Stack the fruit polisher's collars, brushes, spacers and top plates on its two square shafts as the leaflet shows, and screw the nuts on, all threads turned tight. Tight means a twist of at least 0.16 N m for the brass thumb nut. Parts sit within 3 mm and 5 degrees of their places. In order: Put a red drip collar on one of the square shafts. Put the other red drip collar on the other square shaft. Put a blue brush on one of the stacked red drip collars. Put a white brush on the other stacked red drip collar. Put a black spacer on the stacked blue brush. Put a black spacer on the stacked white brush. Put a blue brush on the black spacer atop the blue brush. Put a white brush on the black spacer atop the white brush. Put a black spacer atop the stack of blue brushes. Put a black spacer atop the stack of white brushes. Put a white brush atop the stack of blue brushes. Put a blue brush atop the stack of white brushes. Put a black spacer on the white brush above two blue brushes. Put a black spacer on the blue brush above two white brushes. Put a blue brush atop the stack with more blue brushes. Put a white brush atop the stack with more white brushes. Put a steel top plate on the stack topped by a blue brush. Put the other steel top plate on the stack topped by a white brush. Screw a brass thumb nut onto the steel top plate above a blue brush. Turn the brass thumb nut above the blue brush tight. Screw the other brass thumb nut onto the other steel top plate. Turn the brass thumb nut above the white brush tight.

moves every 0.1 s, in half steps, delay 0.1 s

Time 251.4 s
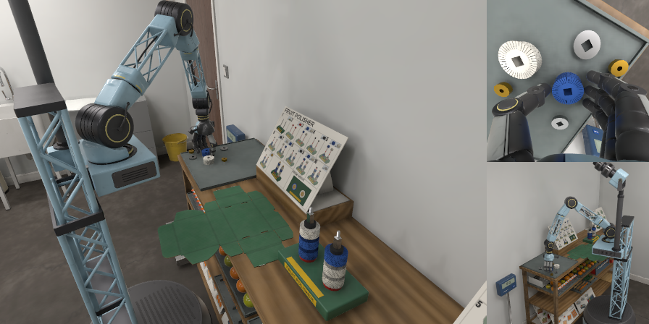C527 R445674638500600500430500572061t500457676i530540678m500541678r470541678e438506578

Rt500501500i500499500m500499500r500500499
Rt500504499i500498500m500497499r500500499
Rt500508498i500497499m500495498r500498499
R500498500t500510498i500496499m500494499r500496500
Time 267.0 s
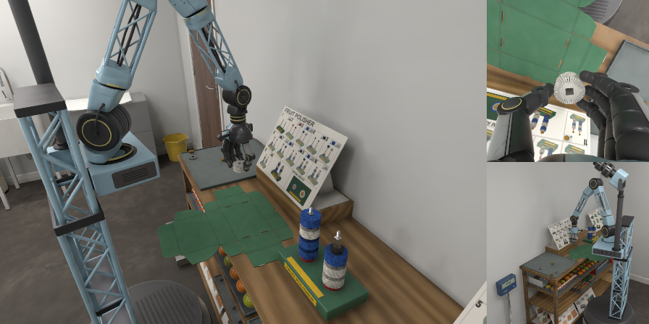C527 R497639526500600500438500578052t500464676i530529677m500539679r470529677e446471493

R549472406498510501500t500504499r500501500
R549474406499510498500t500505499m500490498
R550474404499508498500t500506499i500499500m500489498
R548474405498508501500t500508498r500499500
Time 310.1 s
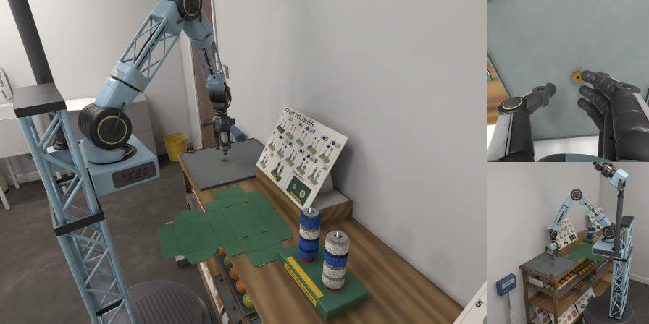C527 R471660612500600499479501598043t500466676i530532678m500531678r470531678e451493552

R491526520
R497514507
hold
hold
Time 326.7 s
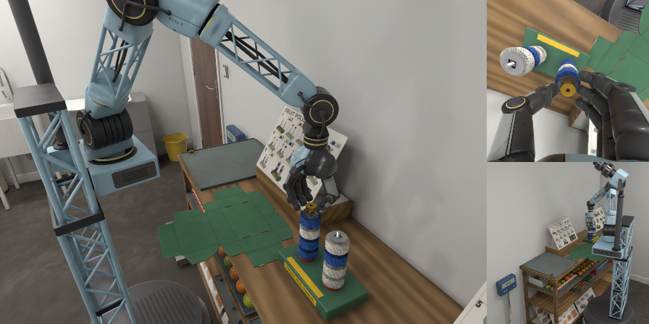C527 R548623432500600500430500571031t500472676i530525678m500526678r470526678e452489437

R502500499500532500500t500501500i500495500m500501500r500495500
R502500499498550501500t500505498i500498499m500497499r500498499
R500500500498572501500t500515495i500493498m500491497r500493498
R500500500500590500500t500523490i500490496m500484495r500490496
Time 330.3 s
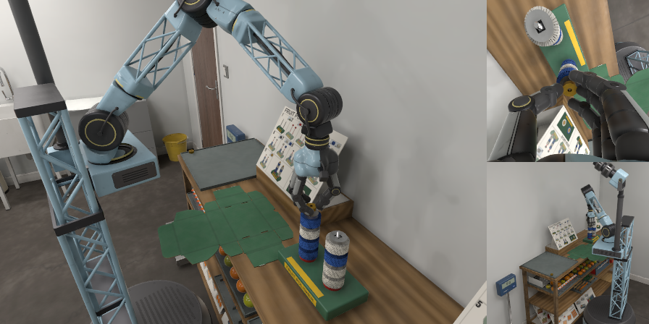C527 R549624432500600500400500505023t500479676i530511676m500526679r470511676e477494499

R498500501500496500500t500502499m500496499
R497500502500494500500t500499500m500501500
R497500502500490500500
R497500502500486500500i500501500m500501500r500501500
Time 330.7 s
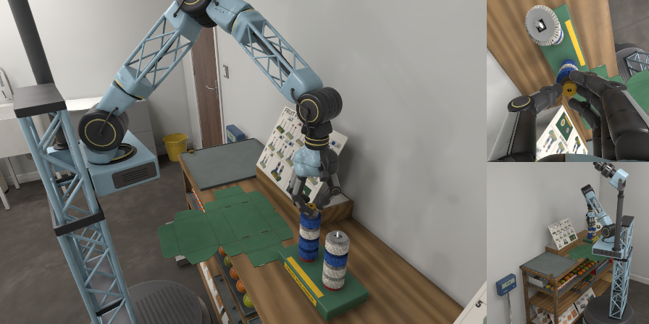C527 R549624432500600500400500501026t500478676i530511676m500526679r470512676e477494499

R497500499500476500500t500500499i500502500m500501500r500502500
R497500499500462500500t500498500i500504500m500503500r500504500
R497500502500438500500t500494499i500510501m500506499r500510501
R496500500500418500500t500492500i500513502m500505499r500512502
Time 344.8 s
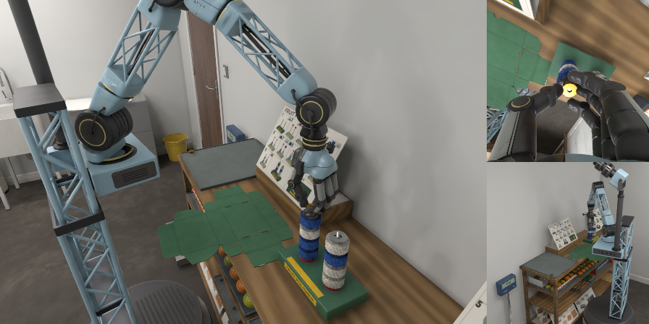C527 R547624432500600500564500423023t500479675i530508675m500525679r470510675e465484473

R503500501500600500500
R503500501500598500500
R503500501500598500500
R503500501500600500500
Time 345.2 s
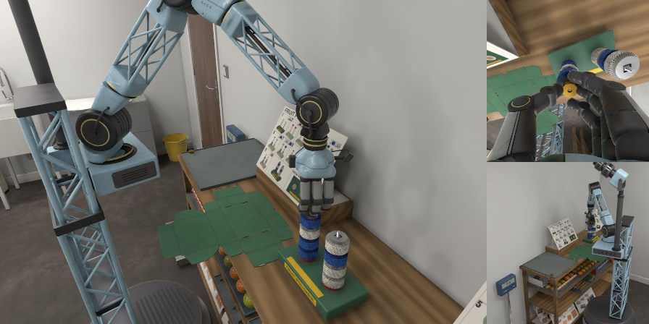C527 R548624432500600500496500400023t500479675i530508675m500525679r470510675e469486481

R503500501500600500500
R502500499500598500500e516514532
R502500499500598500500
R502500499500598500500
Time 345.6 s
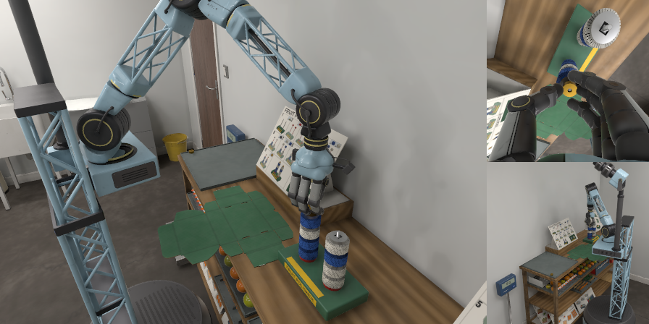C527 R548624432500600500423500436023t500479675i530508675m500525679r470510675e473490491

R502500499500598500500
R499500498500596500500
R499500498500580500500
R500500500500544500500
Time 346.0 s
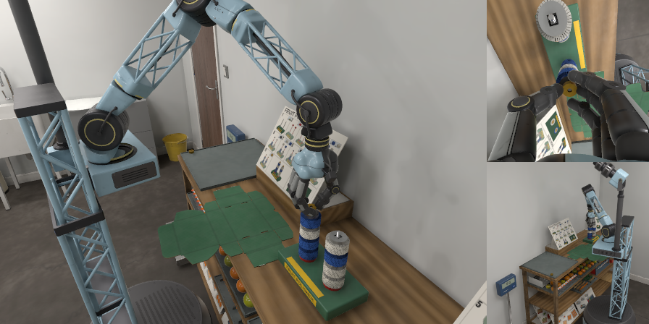C527 R549625432500600500400500492023t500480675i530508675m500525679r470510675e477493497

R498500501500514500500
hold
hold
R498500501500496500500t500509497m500488497
R498500501500492500500t500501500m500498500
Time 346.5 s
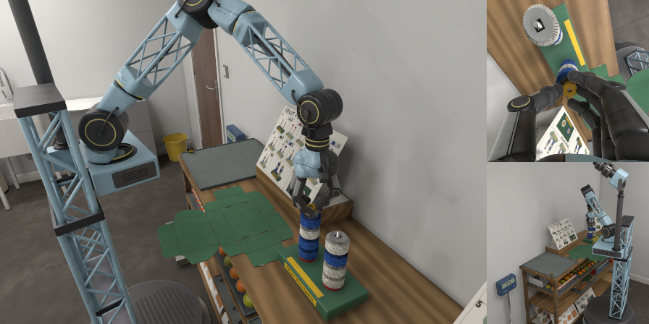C527 R549625432500600500400500504023t500480675i530508675m500525679r470510675e478495500

R497498502499488498500t500499500m500501500r500501500
R496500500499486498500i500501500
R496500500500476500500t500500499i500502500r500502500
R497500499500462500500t500500499i500502500m500501500r500502500
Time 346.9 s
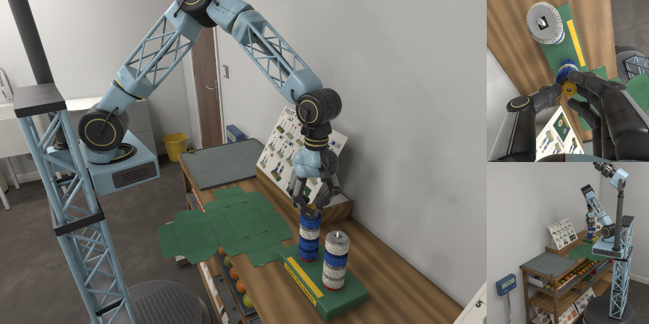C527 R548624432500600500400500495026t500477676i530509675m500526679r470511675e477494499

R497500499500438500500t500497499i500505500m500504500r500505500
R497498499500418500500t500493500i500513502m500506500r500512502
R497498499503406501500t500492500i500514503m500503499r500513502
R500500500503404501500t500493500i500512502m500500499r500511502
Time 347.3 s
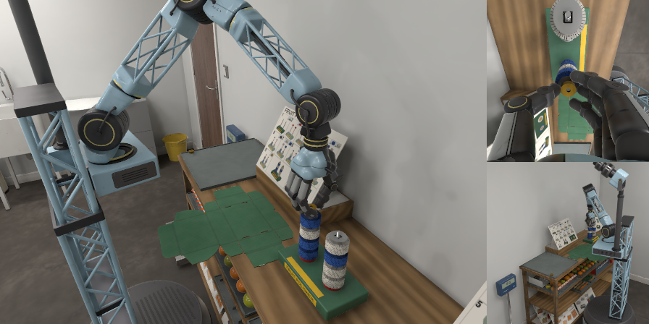C527 R548624432500600500415500448035t500472675i530517676m500530679r470518676e474490492

R502500499500404500500t500499500i500507501m500497499
R500498500500404500500i500504501r500503501
R498498501502404499500
R499498498502404499500
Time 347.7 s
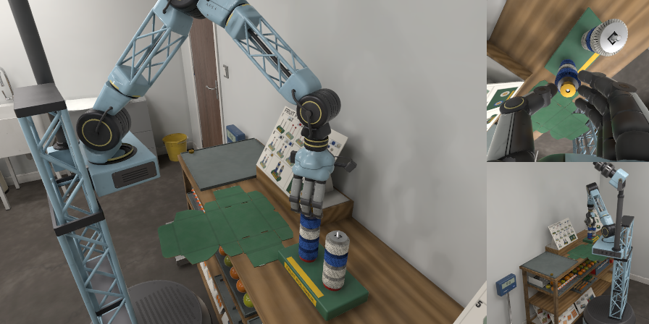C527 R548624432499600500470500405036t500469676i530527678m500528678r470527678e470488484

R500500500500404500500
R501500502500404500500
R500500500502404499500
R499498498503404501500
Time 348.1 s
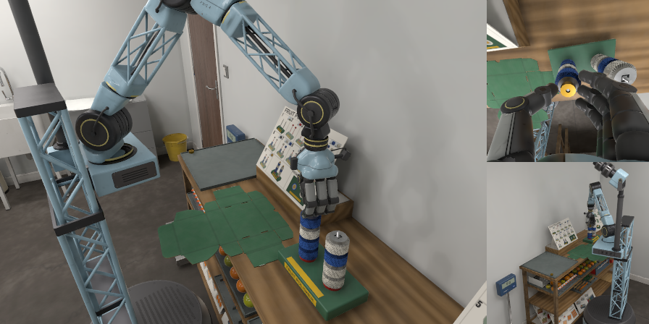C527 R548624432500600500540500408035t500470676i530527678m500528678r470527678e467486476

R500500500501404502500
R501500502500406500500r500501500
R500500500502406499500e482496457
R499498498502404499500
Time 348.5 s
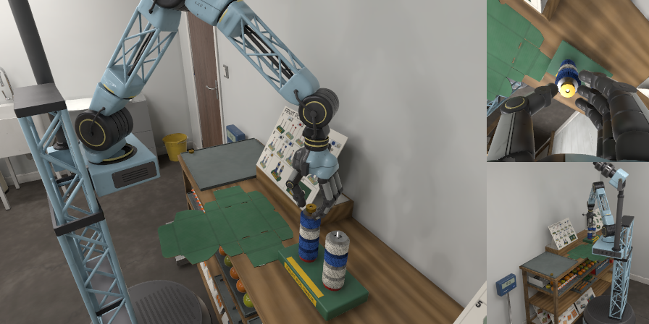C527 R548624432500600500586500449035t500470676i530527678m500528678r470527678e465485470

R499500498500404500500
R501500502500404500500
R499500503501404502500
R499498498501404502500
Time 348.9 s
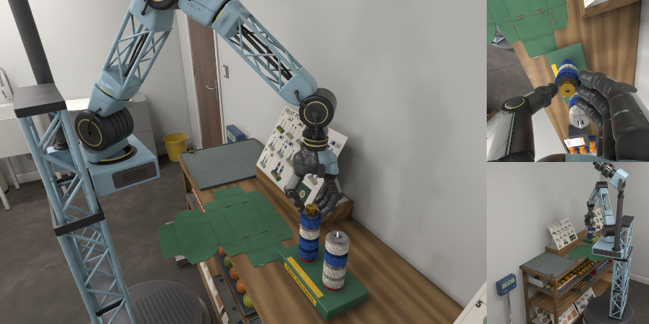C527 R548624432500600499598500517035t500470676i530527678m500528678r470528678e462485462

R500500500502404499500
R500500500502404499500
R498500501500404500500
R500500500500406500500
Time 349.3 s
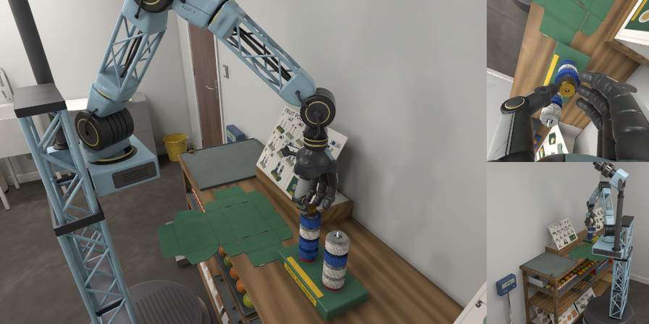C527 R548624432500600500556500583035t500470676i530527678m500528678r470528678e458485453

R500500500501406502500e485508455
R499500498501404502500
R499500498502404499500
R499500503502404499500
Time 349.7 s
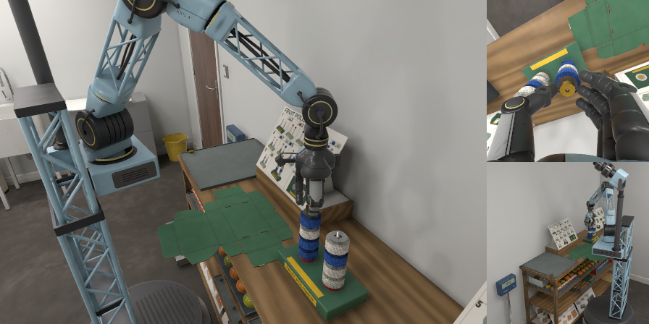C527 R548624431500600500488500599035t500470676i530527678m500528678r470528678e455487444

R498500501500404500500
R500500500500414500500
R500500500500448500500
R498500501500482500500
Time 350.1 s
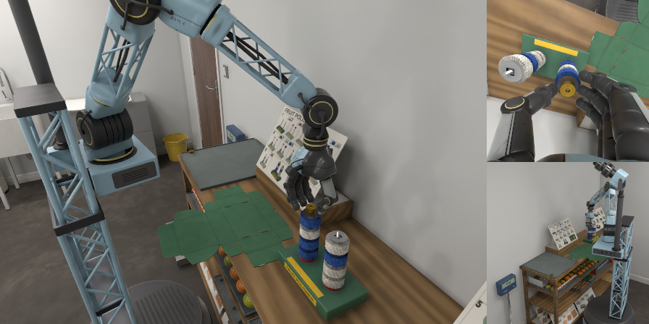C527 R548624432500600500434500575035t500470676i530527678m500528678r470528678e453489438

hold
R500500500
Rt500501500i500498500m500498500r500498500
R500500500500504500500t500504500i500495500m500495500r500496500
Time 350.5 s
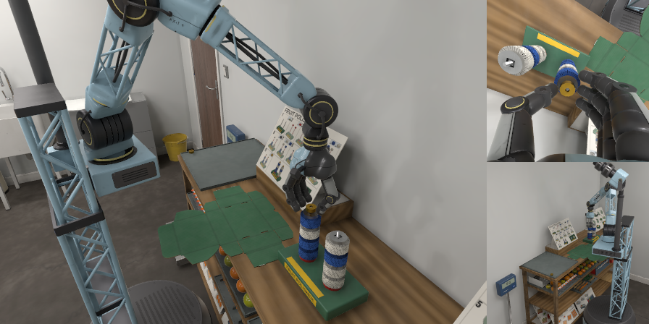C527 R548624432500600500428501570035t500470676i530527678m500528678r470528678e453489437

R502500499500508500500m500495500r500496500
R501500497500512500500t500504500i500495500m500495500r500496500
R501500497500518500500t500504500i500495500m500499500r500496500
R502498499500534500500t500504500i500495500r500496500
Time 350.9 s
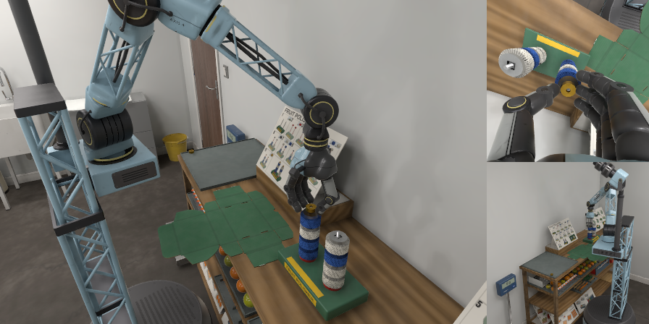C527 R548624431500600500432500573028t500473675i530522678m500524678r470524678e453489437

R502500496500552500500t500504500i500495500r500496500
R501500497500574500500t500499500i500495500r500496500
R499500498500590500500i500495500r500496500
R499500498500598500500i500495500r500496500
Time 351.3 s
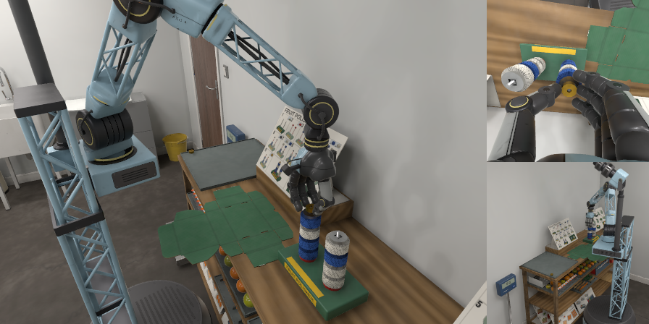C527 R548624431500600500471500596027t500476676i530516678m500526679r470519678e455487444

R499500498498598501500i500495500r500495500
R496500498498598501500i500495500m500498499
R496498500497598499500i500495500r500495500
R497498502497598499500i500496500r500495500
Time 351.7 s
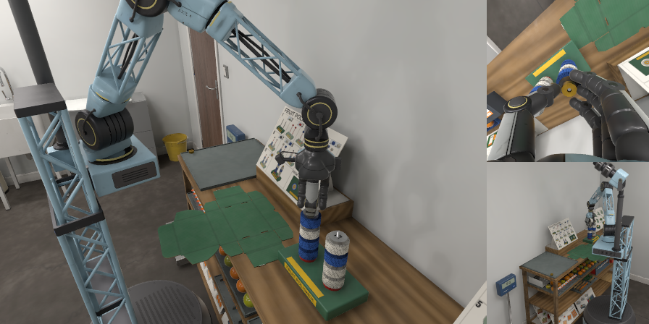C527 R548624431500600500534500594029t500474676i530511678m500526679r470514678e457486450

R498500501500598500500m500498499r500495500
R498502501500598500500r500495500e511496531
R497500502500598500500t500507498i500496498m500495499r500498499
R498498504498598501500t500518493i500491496m500490497r500493496
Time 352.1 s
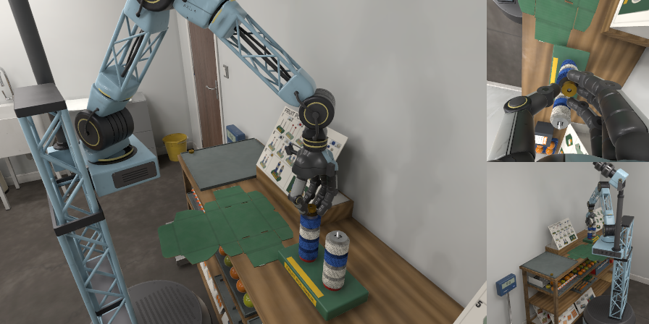C527 R547624431500600500588500547029t500474676i530507678m500526678r470509678e460484458

R498498504498598501500t500527488i500486493m500484495r500489494
R499500503500598500500m500483494r500490495
R502498503499598498500t500523490i500492497m500480494r500493497
R504498502497598499500m500479493
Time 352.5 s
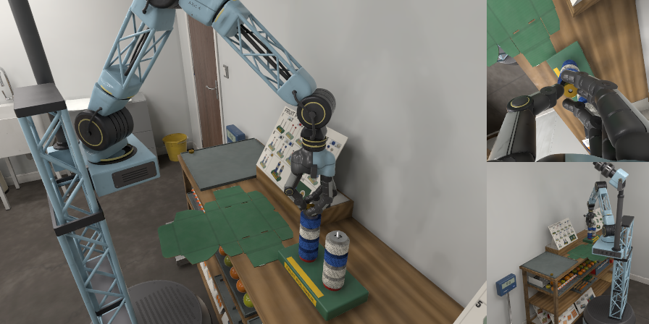C527 R547625432500600501595500468022t500482673i530494672m500527678r470498672e463484468

R506498501498598501500m500478493
R504498500500598500500m500477493r500498500
R504498500500598500500i500499500
R504498500500590500500
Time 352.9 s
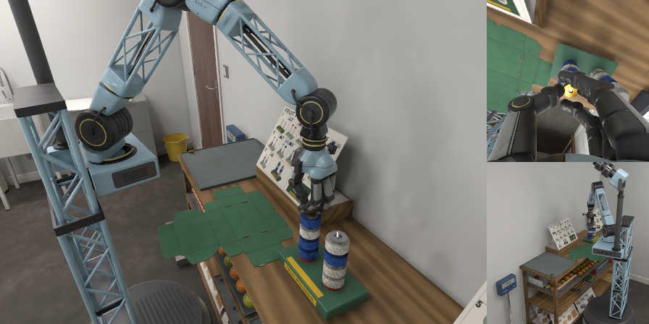C527 R547624433500600500557500418022t500482674i530491672m500528678r470496672e466485475

R503500498498564501500m500475493
R502498496498540501500
R501498497500528500500
R501500497500526500500
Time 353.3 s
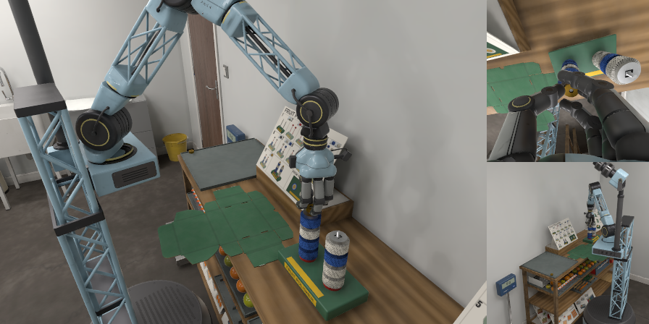C527 R548624433500600500508500400022t500483674i530491672m500528679r470494672e469486482

R501500497500526500500
R501500497500528500500t500521490i500499499m500475491r500499499
R501500497500528500500
R501500497500528500500
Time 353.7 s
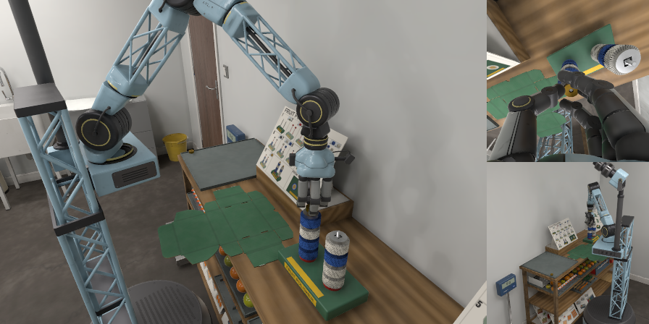C527 R548624433500600500487500401022t500483674i530490671m500528679r470494671e470487484

R501500497500528500500e501502502
R500500496500526500500
R500500496500526500500
R498500497500528500500
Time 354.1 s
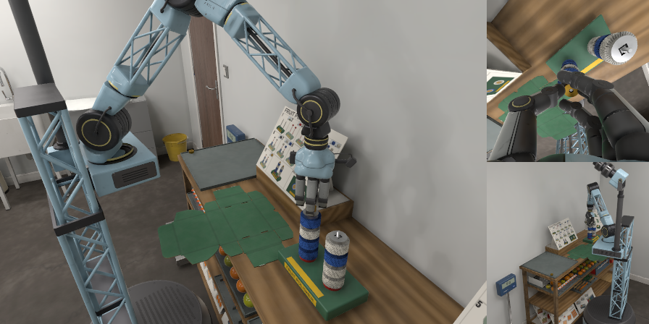C527 R549624433500600500467500405022t500483674i530490671m500528679r470494671e471488486

R498498497500528500500
R499500498502528499500
R499500498502528499500
R498498497500528500500
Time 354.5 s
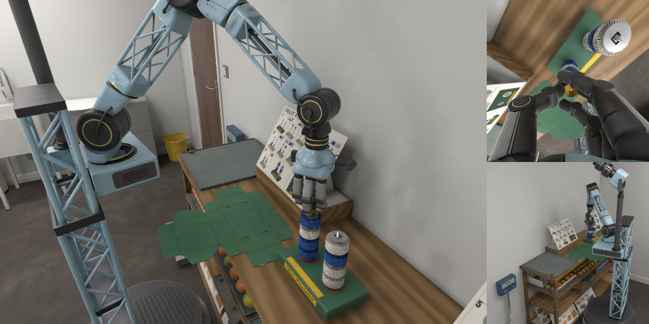C527 R549625433500600500450500413022t500483674i530490671m500528679r470494671e472488487

R498500497500526500500
R498500497500526500500t500520491i500500501m500474491r500500501
R498498497500528500500
R499500498500528500500
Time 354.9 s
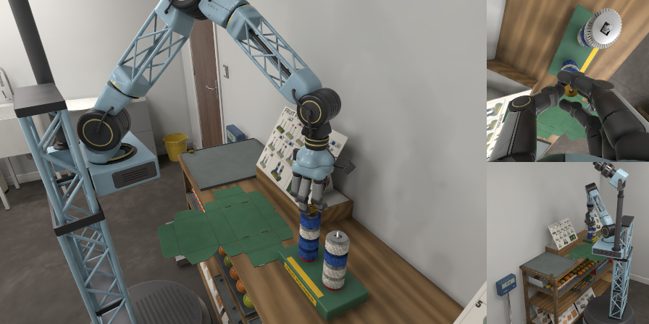C527 R549624433500600500434500425022t500483674i530490671m500528679r470494671e473489490

R497500499500528500500
R497500499500528500500
R497500499501528502500
R497498499501528502500
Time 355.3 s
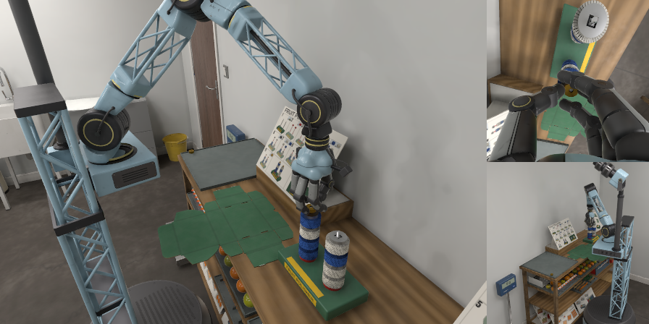C527 R549624432500600500419500441022t500483674i530490672m500528679r470494672e474491492

R497500499500528500500i500499499m500473490r500499499
R497500499500526500500
R497500499500518500500
R497500499500512500500
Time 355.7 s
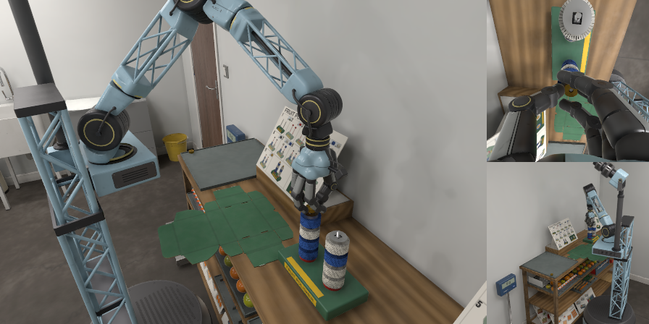C527 R549624432500600500408500460022t500483674i530489671m500528679r470493671e475492495

R496498500500510500500
R496500500500510500500
R500500500500498500500
hold
